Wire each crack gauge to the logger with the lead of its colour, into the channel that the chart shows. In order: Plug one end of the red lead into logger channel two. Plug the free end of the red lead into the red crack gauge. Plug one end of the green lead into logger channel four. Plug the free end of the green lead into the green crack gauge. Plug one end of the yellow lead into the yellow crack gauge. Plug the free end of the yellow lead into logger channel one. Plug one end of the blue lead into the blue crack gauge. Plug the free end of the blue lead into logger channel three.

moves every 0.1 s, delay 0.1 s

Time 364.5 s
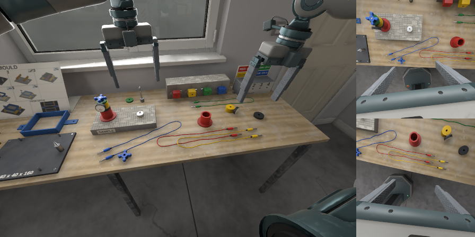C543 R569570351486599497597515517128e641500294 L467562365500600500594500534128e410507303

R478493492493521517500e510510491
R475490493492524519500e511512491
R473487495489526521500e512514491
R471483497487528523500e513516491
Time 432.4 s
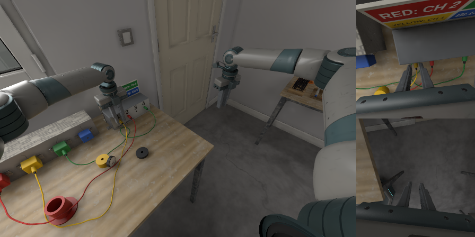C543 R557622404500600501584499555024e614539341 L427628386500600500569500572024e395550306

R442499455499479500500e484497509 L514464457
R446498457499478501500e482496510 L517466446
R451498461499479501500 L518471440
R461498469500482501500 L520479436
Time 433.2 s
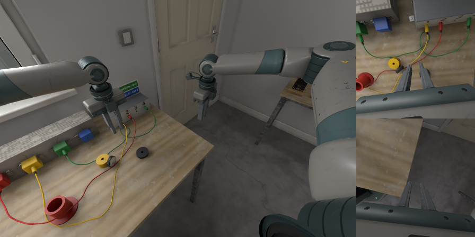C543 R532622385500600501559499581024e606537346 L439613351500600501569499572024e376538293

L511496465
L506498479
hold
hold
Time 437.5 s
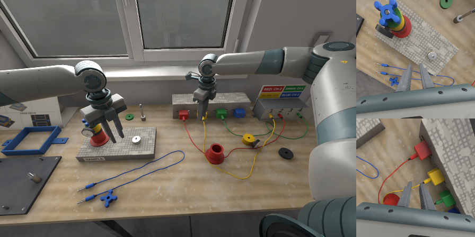C543 R530622384499600500558500582024e604537346 L440611342500600500569500572024e372535289

R453500462500489500500e468497514 L448470478
R447500457500487500500e463495515 L439472475
R445500456500486500500 L436476474
R445501456500485500500 L434483473
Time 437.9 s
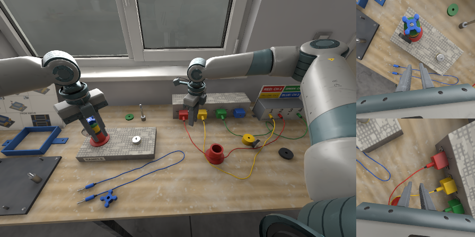C543 R515622372500600500547500588024e594536351 L424602336501600500569500572024e360532275

R445501456500485500500 L433487473e466501448
R445501456500486500500 L432492472e468503446
R446501456500486500500 L432494472e472504447
R446501456500486500500 L432496471e475507448
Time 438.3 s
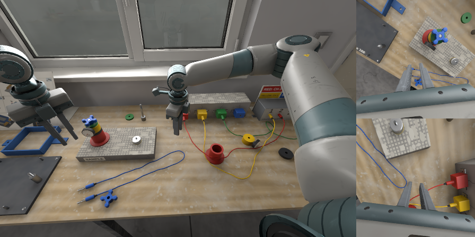C543 R497623358500600501532499595024e578535356 L402598327501600500569499572024e349533257

R446501456500485501500 L432496472e478508449
R446501456499486501500 L433496472e481508450
R446501456499486501500 L433496473
R446502457499486500500e435501499 L437496474
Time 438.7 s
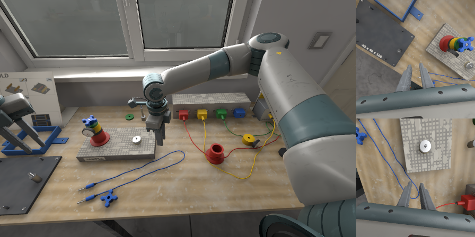C543 R480624345500600500516500599024e559535358 L380597318501600500569499572024e342535239

R446501457500485500500 L443496477
R446501457500485500500 L455496481
R447501457500486501500 L467497486
R447501457500486501500 L482498491
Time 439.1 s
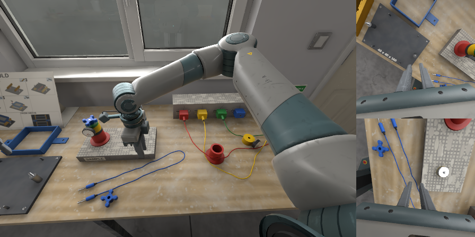C543 R462624331501600500500500600024e537536356 L362596311501600500569499572024e340538229

R447501457500486501500e437505483
R446501456500486501500e436504479
R446502456500486501500
R446503456500486501500
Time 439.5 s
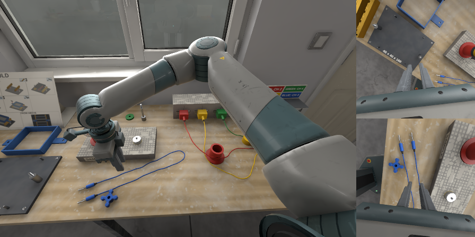C543 R444625317500600500484500599024e516537350 L358596310501600500569500572024e340538227

R448505457500485500500
R451508460500485500500
R457512464500486501500e452514471
R468515474500489501500
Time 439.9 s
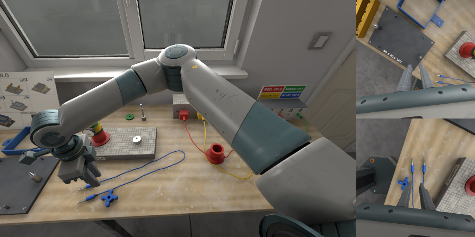C543 R427627303501600500468500595024e498541340 L358596310500600500569500572024e340538227

R480516483500491501500
R491511492 L502498500
R497506496
hold
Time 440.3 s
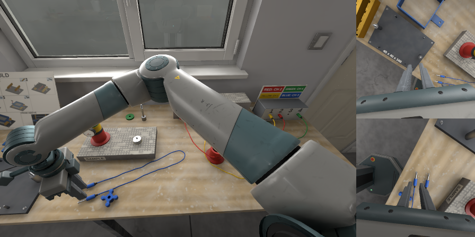C543 R420632298501600500459500591024e492544336 L358596310500600500569500572024e340538228

hold
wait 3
R502500500 L502498500
hold
hold
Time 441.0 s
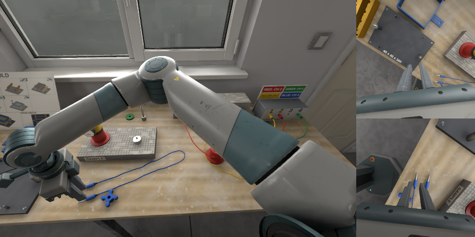C543 R419632298500600500459500591024e492544336 L358596310500600500569500572024e340538228

R507515503
R511530505 L502499499
R511536505
R507530502
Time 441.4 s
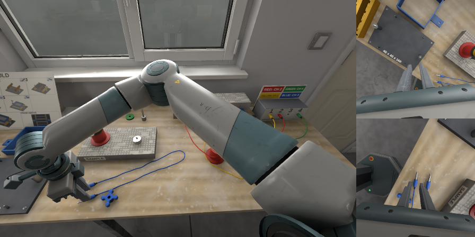C543 R422640299500600500459500591024e494549338 L359596310500600500569500572024e340538228

R503519500
R501511499
hold
hold
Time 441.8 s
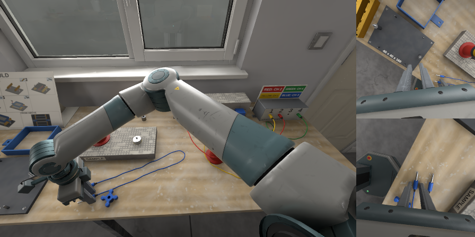C543 R422645299500600500459500591024e493552338 L359596310500600500569500572024e340538228

hold
R502499499500500501476
hold
hold
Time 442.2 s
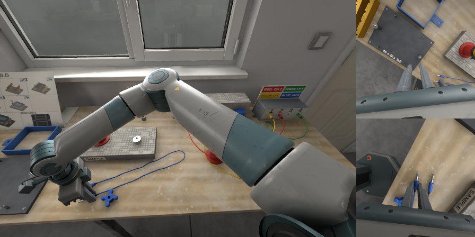C543 R422645299500600500459500591012e494552338 L359596310500600500569500572024e340538228

R501499500
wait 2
R503486500500502500500e500490500 Le500502502
R507472502500505500500e506480504
R517457508500510500500e517471511
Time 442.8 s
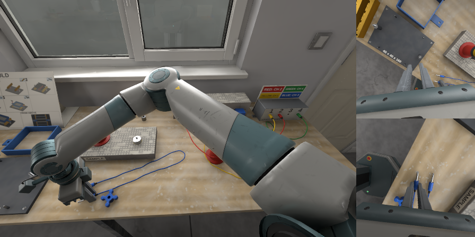C543 R423642299500600500460500592012e495550338 L359596310500600500569500572024e340538228

R530452515500513500500e530467518
R543457523500516500500e541469523
R554467528500517499500e552475527
R560480531499517499500e557484527
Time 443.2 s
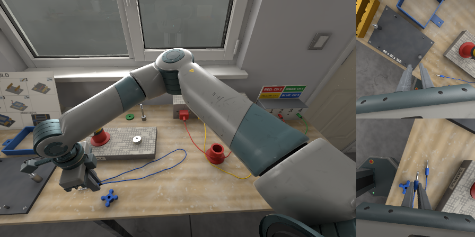C543 R434628306499600501476499597012e507539346 L359596310500600500569500572024e340538228

R563489533499517499500e562488526
R564496533500517499500 Le501496502
R565498533500517499500
R564499533500517499500
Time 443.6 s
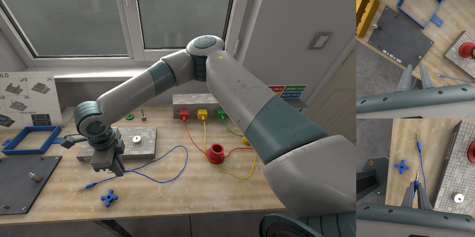C543 R454626317499600500495500600012e528535354 L358596310500600500569500572024e340537227

R564499534500517500500
R564500534500518500500
R564500534500518500500e571500506
R565499533500517499500e572498502
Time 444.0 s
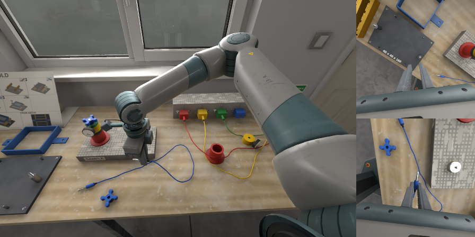C543 R475626328499600500515500599012e552535358 L358595310500600500569500572024e340537227

R565499533500517499500e572499498
R565499533500517499500e573501494
R564500533500517499500e571502490
R564500534500517499500e570502486
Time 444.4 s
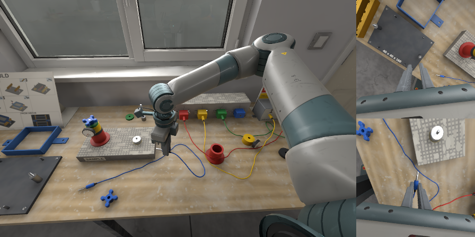C543 R496626339500600500534500594012e576535356 L358596310500600500569500572024e339537227

R564499533500517500500e567504482
R564499533500517500500e566505479
R564499533501517500500e564505476
R565500533501517499500e560506474
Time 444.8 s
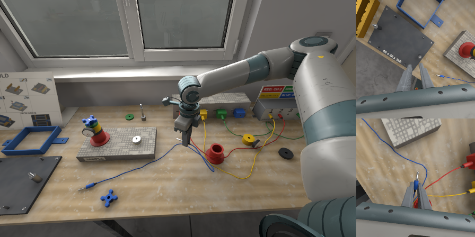C543 R516626350499600500552501586012e599536349 L358596310500600500569500572024e339537227

R565500532501518499500e556506472
R566499531500518499500e553506470
R566499530500518500500
R566499528500517500500
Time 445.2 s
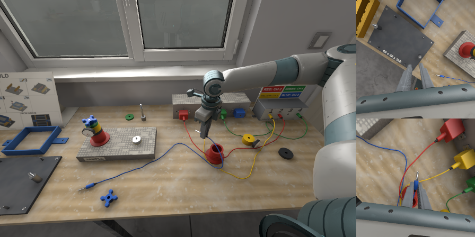C543 R537626361499600500568501574012e618538339 L358596310500600500569500572024e339537227

R567500527500517500500
R567499527501517499500
R567499526501517499500e533507470
R567499525501517499500e529505471
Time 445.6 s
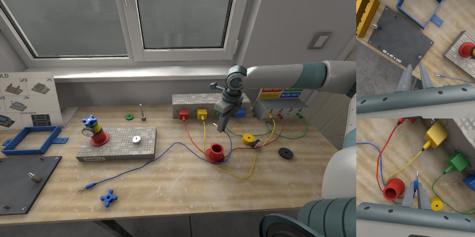C543 R559626370499600500581501559012e632542328 L358596310500600500569500572024e339537227

R568500524500517499500
R568502524500517499500
R566504524500517499500
R561509523500517500500
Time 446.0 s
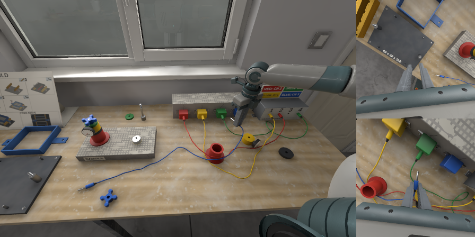C543 R581626378499600499591501542012e640544319 L358595310500600500569500572024e339537227

R554514520501517500500
R540518514501514499500
R526519508501511499500
R512513504
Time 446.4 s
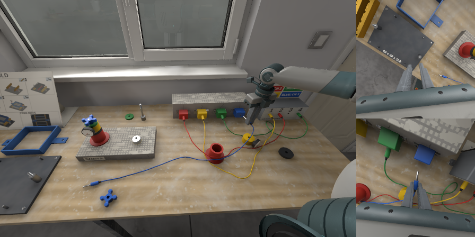C543 R596631384499600500596501526012e643547315 L358595310500600500569500572024e339537227

hold
R501501500
Re497496504
hold
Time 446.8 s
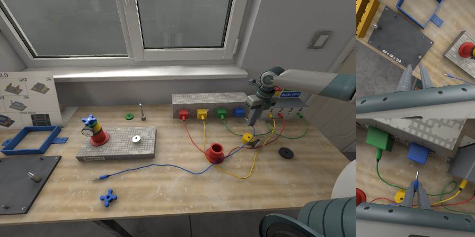C543 R597633384500600500597500524012e644547315 L358595310500600500569500572024e339537227

hold
hold
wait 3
R498499498
hold
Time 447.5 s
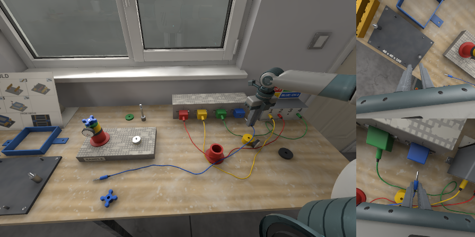C543 R597634384500600500597500524012e643547315 L358596310500600500569500572024e339537227

hold
R500499499500501500500
hold
hold
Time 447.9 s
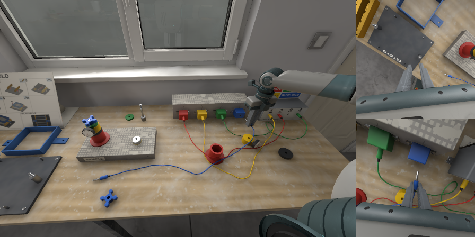C543 R597634384500600500597500524012e643547315 L358596310500600500569500572024e339537227

hold
R493500508500499500500
R487501515
R486502518500501500500
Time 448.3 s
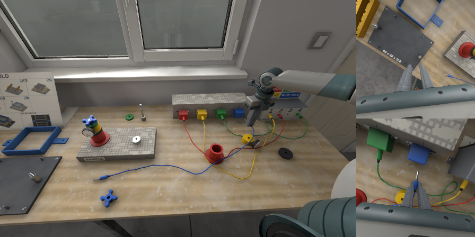C543 R595635386500600500597500524012e641547318 L358596310500600500569500572024e339537228

R489501514501503500500
R493500509501506500500
R495498505501508500500
R495498504500510500500
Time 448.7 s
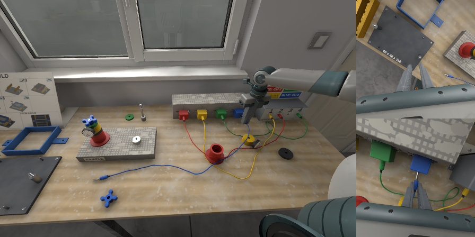C543 R592635390500600500598500519012e638547321 L358596310500600500569500572024e339537227

R495499504500510500500
R496499505500510500500
R496499506500509500500
R497499510
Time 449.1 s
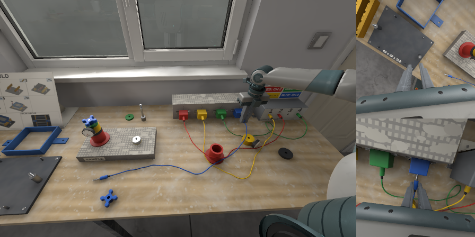C543 R591635392500600500600500507012e637546323 L358596310500600500569500572024e339537227

R498499515
R498499521501501500500
R498499524e483496517
R499499521
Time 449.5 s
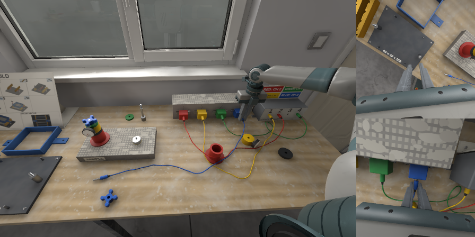C543 R590635397500600498600500504012e633546328 L358596310500600500569500572024e339537228

hold
R500500504
R501500499
R501500497
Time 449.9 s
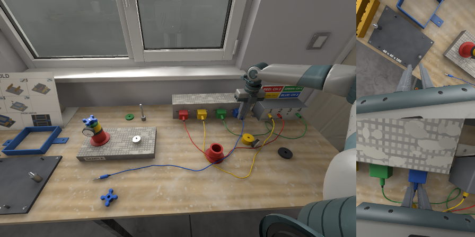C543 R590635398500600498600500504012e632545329 L358596310500600500569500572024e339537228

hold
hold
R499499499
hold
hold
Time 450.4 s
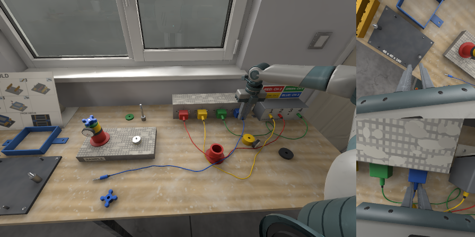C543 R590635397500600499600500504012e633545327 L358596310500600500569500572024e339537227

R499499504
R499499508
R499499511
R499499513
hold
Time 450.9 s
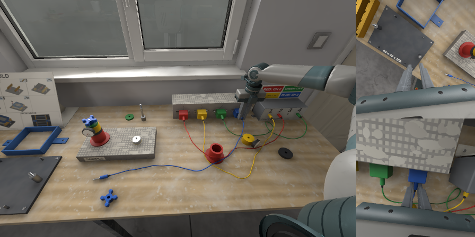C542 R590635398500600498600500505012e632546329 L358595310500600500569500572024e339537228

hold
R500500506
R500500501
R500500500
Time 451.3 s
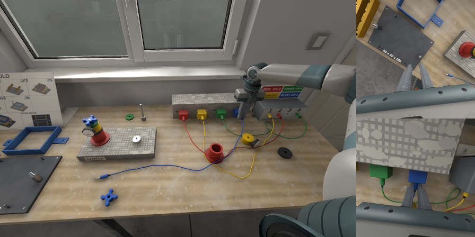C542 R590635399500600497600500505012e631546330 L358596311500600500569500572024e339537229

hold
hold
R499499501
hold
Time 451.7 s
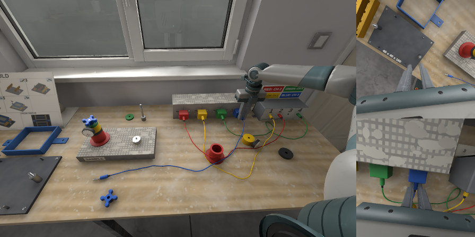C543 R590635397500600499600500504012e633546328 L358596310500600500569500572024e339537228

hold
R499499501502500501512
hold
hold
hold
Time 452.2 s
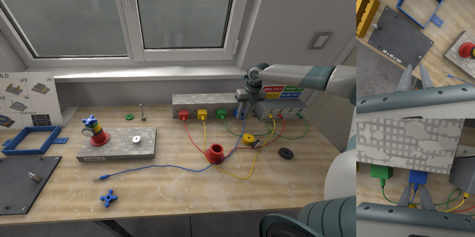C543 R590635398500600500600500504024e633546327 L358596310500600500569500572024e339537227

R501494498
R501486497500500500500
R497480491500497500500
R490479482500493500500
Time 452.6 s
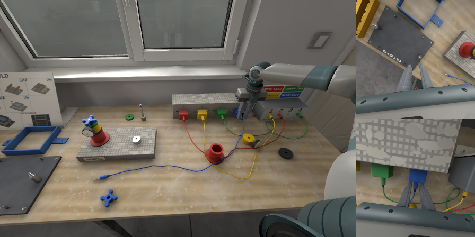C543 R590632397500600500600500505024e634545326 L358596310500600500569500572024e339537227

R478482472500488500500
R462485465500484500500e500491499
R448489463500482500500
R439492463499481500500
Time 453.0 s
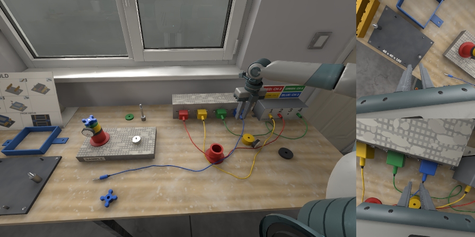C543 R580627388500600501598500520024e635543324 L358595310500600500569500572024e339537227

R436496466499481500500
R434497468499480500500
R434499469500480500500e468492528
R434499469500480500500e465491529
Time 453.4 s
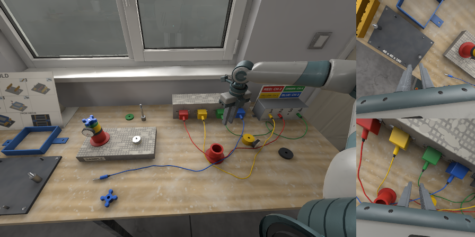C543 R558626377500600500591499542024e628541331 L358596310500600500569500572024e339537227

R433499469500481501500e460489530
R433499469499481501500
R433499469499481501500
R434499469499481500500
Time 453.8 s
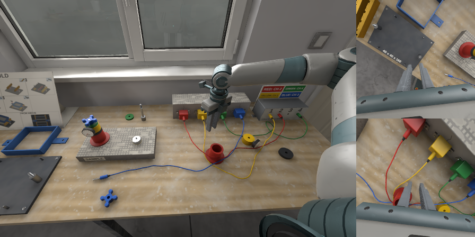C543 R537625367500600500580499560024e615537341 L358595310500600500569500572024e339537227

R434499469500481501500
R434500469500481501500e440496528
R434500470500481501500e438493525
R434499470500481500500
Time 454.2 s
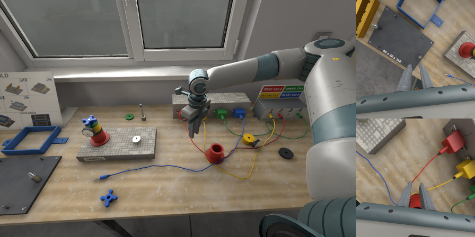C543 R515626358500600500565500576024e596535350 L358596310500600500569500572024e339537227

R434499470500481500500
R434499470500481501500
R434499470500481501500
R435500469500481501500e429500509
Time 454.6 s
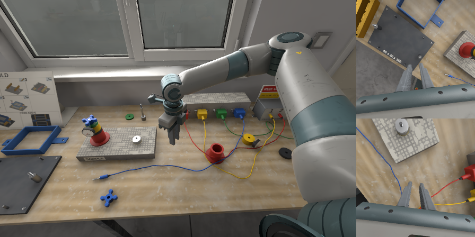C543 R493625348501600500547499588024e574534356 L358595310500600500569500572024e339537227

R434499469500481501500
R434499469500481501500
R434499470499481501500
R435500470499481500500e429505494
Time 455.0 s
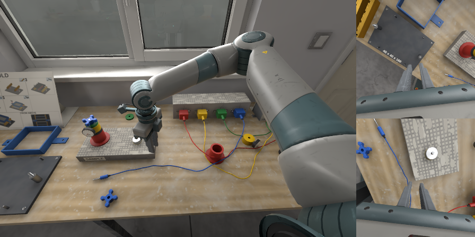C543 R471625338501600500527500596024e550535358 L358596310500600500569500572024e340537227

R435499470500481501500e430505490
R435499470500481501500e430505486
R435500470500481501500e432509483
R435501470500481501500e432510479
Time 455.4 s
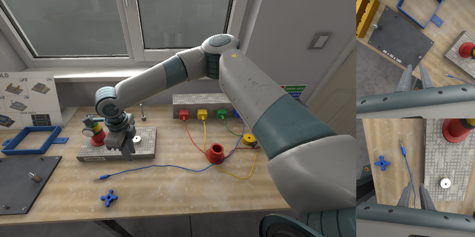C543 R449626329501600500505500600024e527536354 L358596310500600500569500572024e340537227

R438505471500481501500e436513477
R442508473501481501500
R453512478500482501500
R467515484500485501500
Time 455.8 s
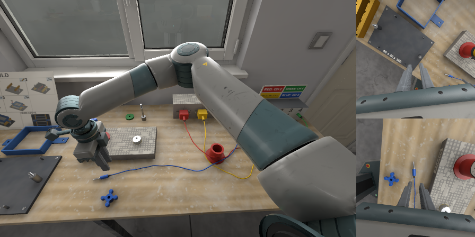C543 R430628320501600500483500599024e508540346 L359596310500600500569500572024e340537227

R482514491500490501500
R492509496
hold
hold
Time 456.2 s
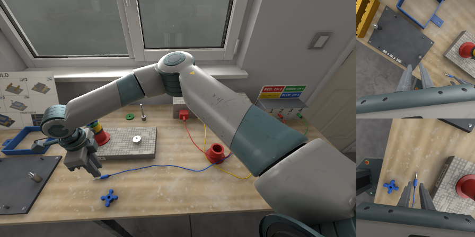C543 R425632318501600500475500597024e503544344 L359595310500600500569500572024e340537227

hold
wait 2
R503499500
hold
R503499500
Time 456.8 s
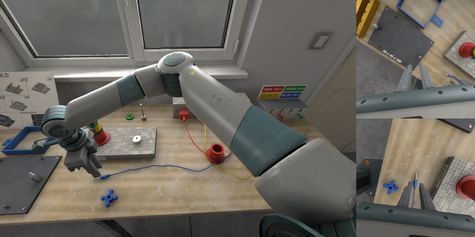C543 R425632318500600500475500597024e503544344 L359595310500600500569500572024e340537227

hold
hold
hold
R506515501500498500500
R510530502500496500500
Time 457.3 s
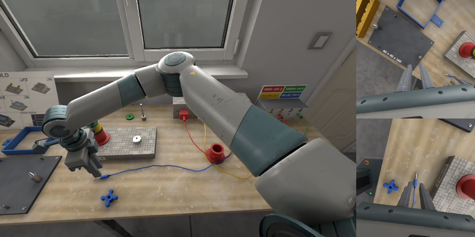C543 R425633318500600500474500597024e504544344 L359595310500600500569500572024e340537228

R510537502500496500500e504521503
R507531501e499518502
R503519500
R502511499
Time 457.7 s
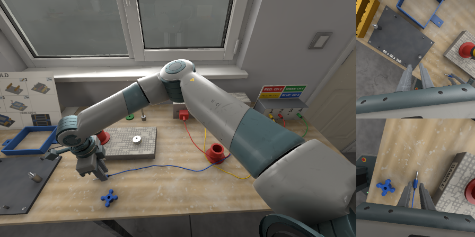C543 R428644319500600500471500596024e504550345 L359596310500600500569500572024e340537227

R501505499
hold
hold
R501499499500500501476
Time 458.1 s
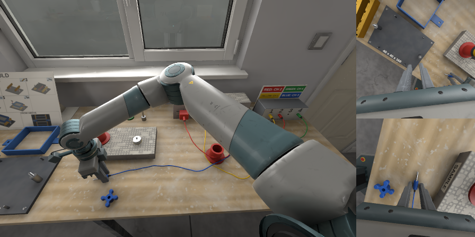C543 R428645319500600500471500596024e504551345 L359596310500600500569500572024e340537227

hold
hold
hold
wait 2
R501484500501502500500
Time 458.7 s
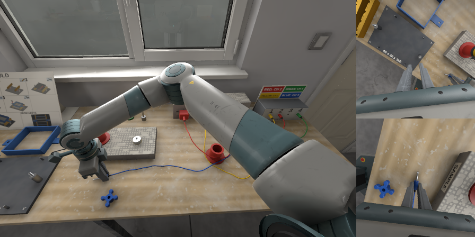C543 R428645318500600500471500596012e505551345 L359596310500600500569500572024e340537227

R501469500501504500500
R501448500500507500500
R504437499500510500500e507462501
R509429500500512500500e511455501
